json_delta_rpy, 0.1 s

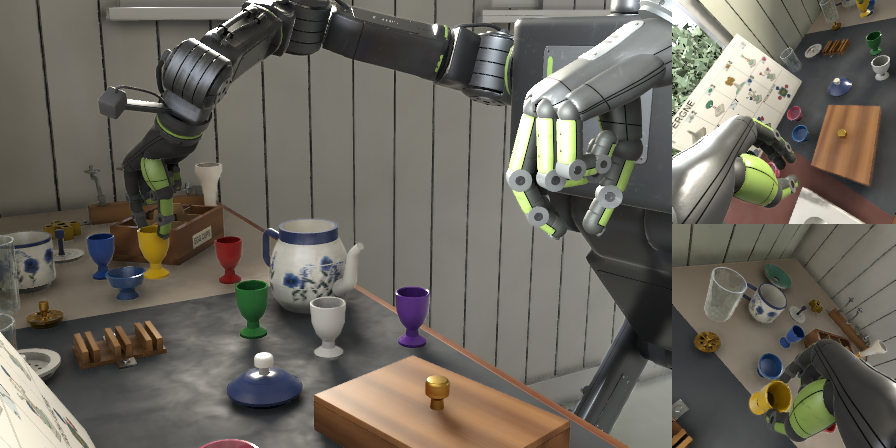R 581 -322 119, 0 0 -100, 10 -99 0, 22, tips 15 21 124, 15 70 126, 6 45 63, -10 41 57, -22 41 51. L 524 277 232, 0 0 -100, -76 65 0, 13, tips 15 -33 125, 24 -60 125, 6 -61 126, -10 -40 66, -21 -39 60. Base. Camera 982 597 363, -59 -77 -25, -79 61 -1

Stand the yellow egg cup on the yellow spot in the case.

{"right": {"position": {"x": -7.3, "y": -9.8, "z": 11.8}, "rotation": {"roll": 0.0, "pitch": 0.0, "yaw": -3.1}, "grip": 0.07}, "left": {"grip": 0.14}}
